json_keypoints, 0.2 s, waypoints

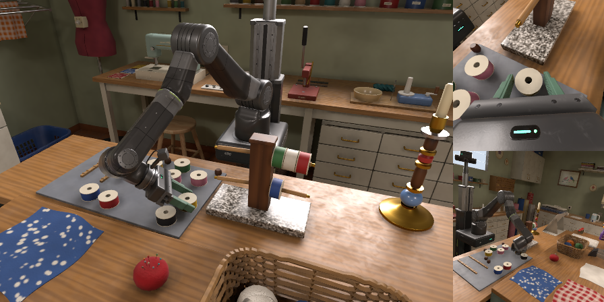R 580 -60 30, -37 67 -64, 88 48 0, 63. Base. Camera 1212 255 570, -84 -27 -48, -31 95 0
{"arm": {"points": [624.1, -140.5, 106.7, 543.2, -80.0, 29.9, 615.9, -39.8, 29.8]}, "base": [0.0, 0.0, 0.000]}

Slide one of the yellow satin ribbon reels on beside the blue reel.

{"arm": {"points": [624.1, -140.1, 104.4, 543.4, -79.6, 27.3, 616.1, -39.5, 27.3]}, "base": [0.0, -0.1, 0.000]}
